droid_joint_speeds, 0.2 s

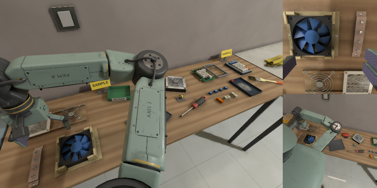R joints 33 103 -73 122 -70 97 -91, 557 194 130, -1 0 -100, -5 100 0, 120. Torso joints 610. Base. Head -20 44. Camera 233 -28 544, 68 -25 -69, -34 -94 0

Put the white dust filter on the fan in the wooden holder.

[-0.42, -0.06, -0.34, -0.57, -0.29, -0.08, -0.22, 0.00, 0.000, 0.000, 0.000, 0.00, 0.00, 0.00]
